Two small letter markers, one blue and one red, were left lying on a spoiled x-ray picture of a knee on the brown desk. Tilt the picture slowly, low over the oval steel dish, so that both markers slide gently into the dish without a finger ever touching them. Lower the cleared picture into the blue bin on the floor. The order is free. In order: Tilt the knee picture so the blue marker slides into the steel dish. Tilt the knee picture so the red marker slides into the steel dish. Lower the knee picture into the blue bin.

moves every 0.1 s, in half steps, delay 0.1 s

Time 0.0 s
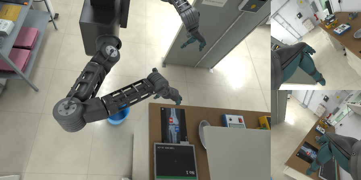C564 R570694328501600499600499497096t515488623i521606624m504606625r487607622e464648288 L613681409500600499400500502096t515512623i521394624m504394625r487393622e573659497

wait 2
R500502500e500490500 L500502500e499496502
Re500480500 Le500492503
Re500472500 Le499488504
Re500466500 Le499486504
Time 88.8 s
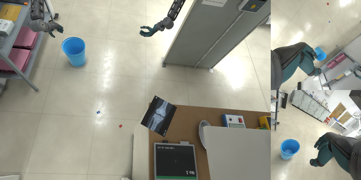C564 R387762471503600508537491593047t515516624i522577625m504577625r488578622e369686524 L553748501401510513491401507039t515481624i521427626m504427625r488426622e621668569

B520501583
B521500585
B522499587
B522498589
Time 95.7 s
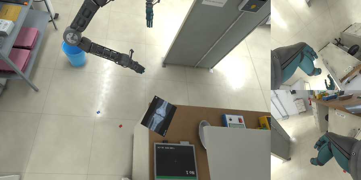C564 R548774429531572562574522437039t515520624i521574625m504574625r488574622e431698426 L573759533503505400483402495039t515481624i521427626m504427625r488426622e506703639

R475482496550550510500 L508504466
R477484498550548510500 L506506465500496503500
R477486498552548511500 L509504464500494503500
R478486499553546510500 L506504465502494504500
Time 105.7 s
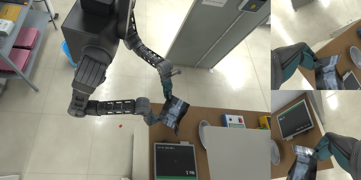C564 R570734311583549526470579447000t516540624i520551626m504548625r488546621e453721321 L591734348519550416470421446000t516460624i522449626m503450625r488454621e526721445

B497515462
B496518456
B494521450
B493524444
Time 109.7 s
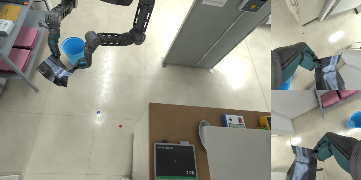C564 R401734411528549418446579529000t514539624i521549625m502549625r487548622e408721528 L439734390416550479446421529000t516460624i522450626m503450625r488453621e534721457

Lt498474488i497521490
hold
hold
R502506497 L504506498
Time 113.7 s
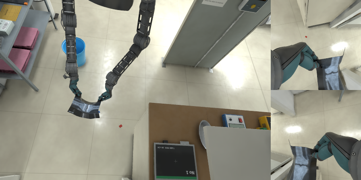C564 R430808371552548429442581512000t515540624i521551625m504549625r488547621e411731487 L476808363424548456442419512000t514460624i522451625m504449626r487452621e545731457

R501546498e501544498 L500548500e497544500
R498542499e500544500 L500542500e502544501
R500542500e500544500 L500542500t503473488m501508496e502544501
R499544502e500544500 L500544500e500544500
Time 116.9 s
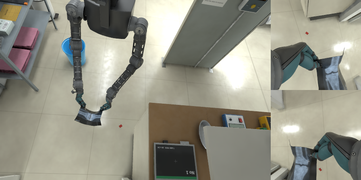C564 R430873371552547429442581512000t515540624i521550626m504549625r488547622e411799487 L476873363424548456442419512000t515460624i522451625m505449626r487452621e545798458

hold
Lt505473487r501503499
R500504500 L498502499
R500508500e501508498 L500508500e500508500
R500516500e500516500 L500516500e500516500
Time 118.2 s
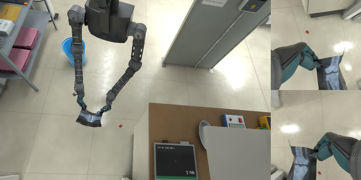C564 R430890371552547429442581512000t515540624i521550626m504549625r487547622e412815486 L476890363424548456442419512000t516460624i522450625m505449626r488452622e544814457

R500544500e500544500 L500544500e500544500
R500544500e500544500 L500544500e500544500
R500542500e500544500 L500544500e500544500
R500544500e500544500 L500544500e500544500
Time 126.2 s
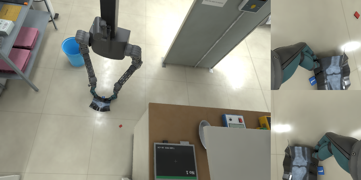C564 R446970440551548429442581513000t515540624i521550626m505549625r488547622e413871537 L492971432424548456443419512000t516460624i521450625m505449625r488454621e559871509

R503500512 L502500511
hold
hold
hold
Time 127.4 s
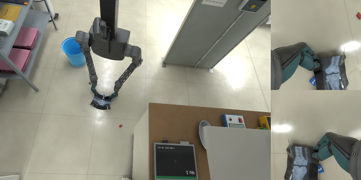C564 R446970442551548429442581513000t515540624i521550626m505549625r488547622e415871539 L492971434423547456443419513000t516460624i522450625m505449625r488454621e559870510

R500488500t501524489i498481490m500493496r500497498 L500488500
R500478497 L500478497
R499470492500498500500 L499468492
R497460478e498496509 L496460479i497519491r500502499
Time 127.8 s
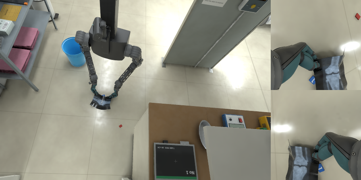C564 R446968442551548429442581513000t515540624i520550625m505549625r487546621e414870540 L492968434424547456443419513000t516460624i522450625m505449625r488454621e560869511

R493456462 L492456464
R492458447 L490458447500500500500e498506486
R489464434498500499500 L488464436e488512479
R486472432 L485472434e487514468
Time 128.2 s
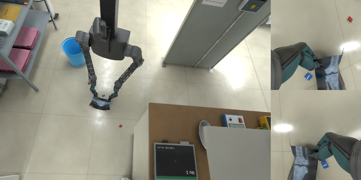C564 R445960435552548429442581512000t515540624i520550625m505549625r487546621e412870540 L491960427424547456443419512000t516460624i520450625m505450625r487454621e562869510

R484480438 L487480438e493516460
R490488450 L490486450
R494492461 L493492462
R496496475 L495496476
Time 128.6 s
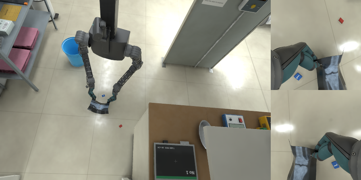C564 R442955421552547429443581512000t515540624i520550625m505549625r487546621e410873530 L488955414424547456443419512000t516460624i520450625m505450625r487455621e559873502

R496498485 L496498485
hold
L500500497
hold
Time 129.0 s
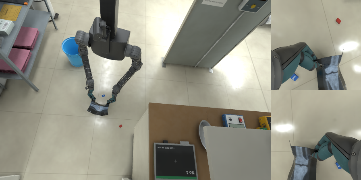C564 R442954418552547429443581512000t515540624i520550625m505549625r487546621e410874529 L487955411424547456443419512000t516460624i520450625m505450625r487454621e558873500

hold
R500500500
hold
R499500502 L499500502
R499500504 L499500504
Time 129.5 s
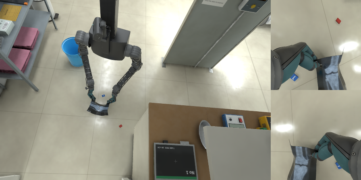C564 R442954419552547429443581512000t515540624i520550625m505549625r487546621e410874529 L487955411424547456443419512000t516460624i520450625m505450625r487455621e558873500

hold
L500500503
hold
hold
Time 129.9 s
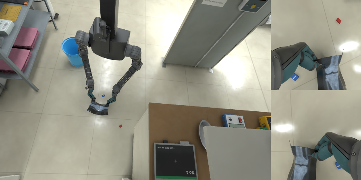C564 R442954419552547429443581512000t515540624i520550625m505549625r487546621e410874529 L487955411424547456443419512000t516460624i520450625m505450625r487455621e558873500

B497500501
B487498504
B471494508
B457492511
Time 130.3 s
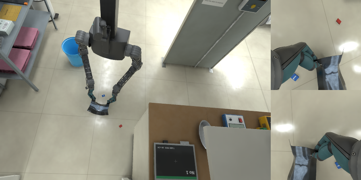C564 R443954420552547429443581511000t515540624i520550625m505549625r487546621e410874531 L488954412424547455443419512000t516460624i520450625m505450625r487455621e559873503

B448491513
B447491514
L502500504 B454492512
B468495509
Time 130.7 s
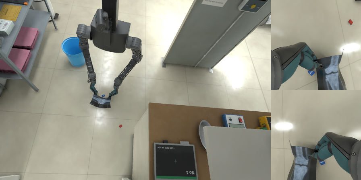C564 R447955446555548432442581510000t515540624i520550625m505549625r487546621e409874552 L493955440426548453442419509000t516460624i520450625m505450625r487455621e559873530

Rt500524489i499480490r501498500
hold
hold
hold
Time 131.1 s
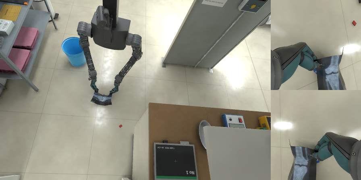C564 R447954446556547431442581509000t515540624i521550625m505549625r488547622e409874555 L493954440426547452442419509000t516460624i520450625m505450625r487455621e559873534

Lt502475489m500507497r501500500
hold
hold
hold
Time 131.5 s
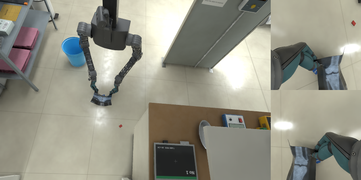C564 R447955448556547432442581509000t515540624i521550625m505549625r488547622e409874555 L493955442426547452442419509000t515460624i520450625m505449625r488454621e559873534

L500498493500500500500
hold
hold
R500500500 L498500499
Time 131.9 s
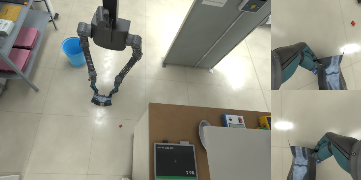C564 R447954446556547432442581509000t515540624i521550625m505549625r488547622e409874555 L493955441426547452442419509000t515460624i520450625m505449625r488454621e559873534

R497500490 L497500490
R495500476 L495500476
R494500465 L494500465
R492500454i498481491m500494497r501497498 L492502454
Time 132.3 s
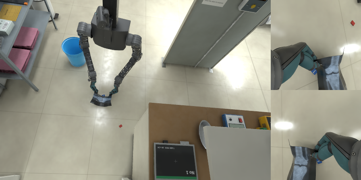C564 R447955444556547432442581509000t515540624i521550625m505549625r488547622e409874553 L492955438426547452442419509000t515460624i520450625m505449625r488454621e558874533

R491502446502500501500 L491502446
R488506439e496510442 L488504439e488512443
R488508433 L488508433
R486512432 L487512430
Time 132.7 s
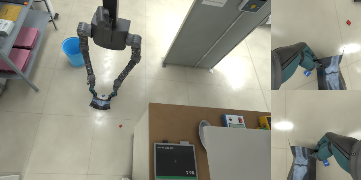C564 R444956431555548432442581509000t515540624i521550626m504549625r488547622e409877541 L490956426426547452442419509000t515460624i520450625m505450625r488454621e555877520

R488516433 L488516433500502500500
R489522442 L489522442
R492528451 L492528451
R495530466 L495530466
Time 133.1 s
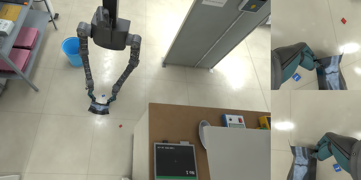C564 R442960418556548432442581509000t515540624i521550626m504549625r488547622e411877528 L488960413426547452442419509000t515460624i520450625m505450625r488454621e549878508

R497530480e503498462 L497530480
R498524493 L499524492
R497516498 L498516499
hold
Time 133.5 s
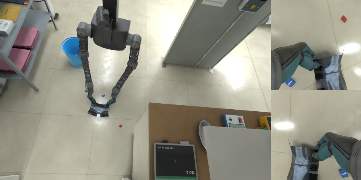C564 R441965415555548432442581509000t515540624i521550626m504549625r488547622e411877522 L487965410426547452442419509000t515460624i520450625m505450625r488454621e546878504

R502502501
hold
R500500500
R502500514 L504500515e514500508
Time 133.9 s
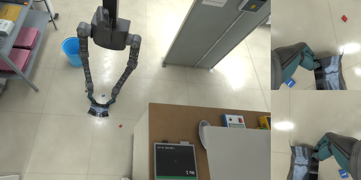C564 R441965416555548432442581509000t515540624i521550626m504549625r488547622e411877522 L487965410426547452442419509000t515460624i520450625m505450625r488454621e546878504

R512502591e485502584 L515502591i499519491m499508495r499500500e540500573
R526504682e483496660 L529502679e559492649
R538512753e496476702 L538510750e555472694
R540520780e523452707 L542520781500498500500i498518491m501507496e533448702
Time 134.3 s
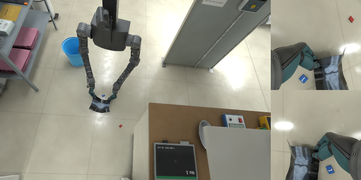C564 R446966444555548432442581509000t515540624i521550626m504549625r488547622e410876548 L492965438426548453442419509000t515460624i521450625m503450625r487454621e555876528

R534518742e537440675 L536518742e513436677
R524510668e538444626 L525508666e497440628
R515502591e531460576 L513500590t502474488i497516492e491458578
R509498544e520474543 L506498545e491472546
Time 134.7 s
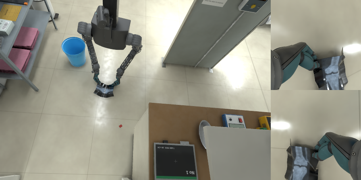C564 R452968484556548432442581509000t515540624i521550626m504549625r488547622e417865576 L498968478426548452442419509000t515460624i522451625m503449625r487454621e557864556

R505500526e510486523 L505500526e495486524
R503502520e504494511 L503502520
Re500498503
hold
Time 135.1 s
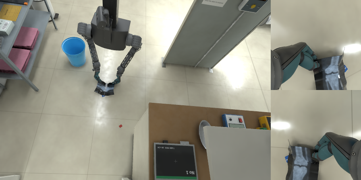C564 R452968488556548432442581509000t515540624i521550626m504549625r488547622e418863579 L498968482426547452442419509000t515460624i522450625m503449625r487454621e556862559

hold
hold
hold
R502500501 L500500500
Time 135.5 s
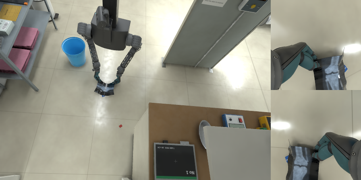C564 R452968487556548432442581509000t515540624i521550626m504549625r488547622e418863578 L498968481426547452442419510000t515460624i522450625m503449625r487454621e556862559

hold
hold
hold
R501492498 L501494498
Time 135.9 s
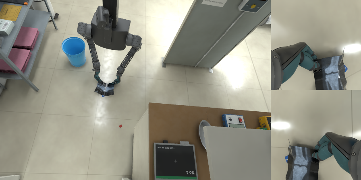C564 R452968487556548432442581509000t515540624i521550626m504549625r488547622e418863578 L498968481426547452442419509000t515460624i522450625m503449625r487454621e556862559

R500484500498502499500 L500484500
R500470500 L500470500
R499456494 L499456494500498500500i497518491
R497442480e472490511 L498442479e527488508
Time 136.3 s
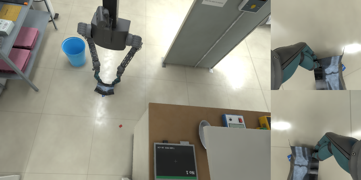C564 R452962486555547431442581509000t515540624i521550626m504549625r488547622e417861581 L498962481426548452442419509000t515460624i522450625m503449625r487454621e558860561

R493436462 L494436461
R489442434e481508486 L492442434
R487454413e498522469 L486456415
R487472400e497534450 L486474402
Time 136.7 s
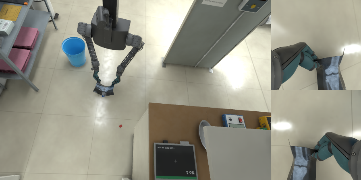C564 R450951475555547431442581509000t515540624i521550626m504549625r488547622e413862579 L496951470427548452442419509000t515460624i522450625m503449625r487454621e563862557

R487486398500498500500e489542434 L487488398
R484496398e488542426 L484496398500502500500
R484500401e492536421 L483500402
R485502406e485530419 L485502406
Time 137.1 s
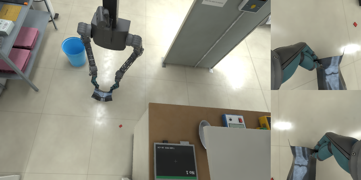C564 R447949454556547432442581509000t515540624i521550626m504549625r488547622e411871564 L493949449426548452442419509000t515460624i522450625m503449625r487454621e561870542

R488502416e482524424 L488504416
R489504432e487520438 L490506430
R492502447e496514452 L491504446
R495504466e500508467 L495504466
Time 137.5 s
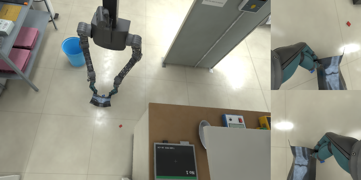C564 R445950440556547432442581509000t515540624i521550626m504549625r488547622e409874553 L491950434426548452442419509000t515460624i522450625m503449625r487454621e559874531

R497502480e500504480 L499502482
R499502492e500502490
L500500497
hold
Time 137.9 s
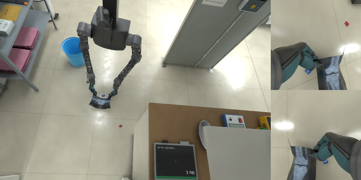C564 R444950436556547432442581509000t515540624i521550626m504549625r488547622e409876548 L491950431426548452442419509000t515460624i522450625m503449625r487454621e557875527

hold
hold
hold
R500500503t501524489m500495497r500498499 L500500503
hold
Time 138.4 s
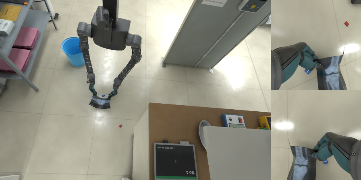C564 R444950436556547432442581509000t515540624i521550626m504549625r488547622e409876548 L491950431426548452442419509000t515460624i522450625m503449625r487454621e557875527

L500500503
hold
hold
hold
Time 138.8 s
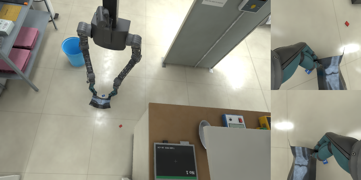C564 R444950437556547432442581509000t515540624i521550625m504549625r488547622e409875548 L491950431426548452442419509000t515460624i522450625m503449625r487454621e557875527

R500502500i497480490m501495498r501497498 L500502500
R500506500 L500506500
R500514497 L500514497
R500520497 L498522496
R500528493 L498528493
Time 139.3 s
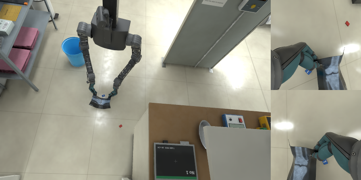C564 R444952436556547432442581509000t515540624i522550625m504549625r488548622e409876547 L491953431426548452442419509000t515460624i522450625m503449625r487454621e556876526

R499536492 L499534492
R497540488 L498540489
R498542486 L498542486
R498540483e505504466 L496540485
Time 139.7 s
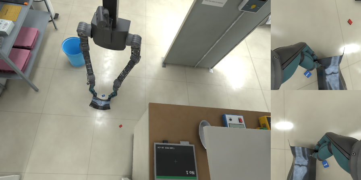C564 R444959434556547432442581509000t515540624i522550625m504549625r488547622e412877542 L490960429426548452442419509000t515460624i522450625m503449625r487454621e553877522

R498536483e505504466 L498534483
R496530485e506504472 L496528485
R498522489e507502478 L497522488
R499516494e504502485 L498516493
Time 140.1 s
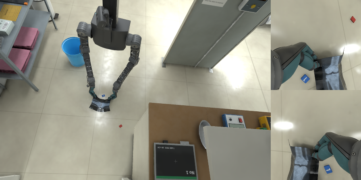C564 R443966431556547432442581509000t515540624i522550625m504549625r488547622e412877538 L490966426426547452442419509000t515460624i522450625m503449625r487454621e550877518

R500510497e503500490 L500510497
Re501500496
hold
R500500500m500494497r500498499 L501500498
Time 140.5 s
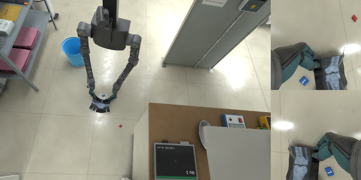C564 R443968430556547432442581509000t515540624i522550625m504549625r488547622e413877535 L489968425426548452442419509000t515460624i522450625m503449625r487454621e549878516

hold
hold
hold
R500500503500500503500 L500500503
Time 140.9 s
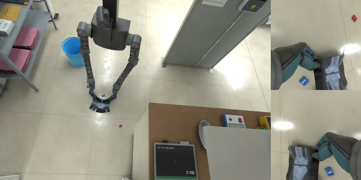C564 R443968430556547432442581509000t515540624i522550625m503549625r488548622e413877535 L489968425426548452442419509000t515460624i522450625m503449625r487454621e549878516

R501500506 L500500507502502501500
R503500512 L502500514
R504500518 L504500518i497519491m501508496r501501499
R503500522 L503500522
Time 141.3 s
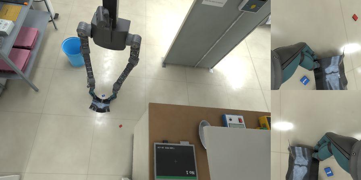C564 R444968431555548432441580509000t515540624i522550625m503549625r488548622e413877536 L490968426426548453442419509000t515460624i522450625m503449625r487454621e550877516

R502500521 L502500524e510498517
R502500521 L502500521e510498517
R503500520 L504500521e507498518
R504500521 L504500521e506498519
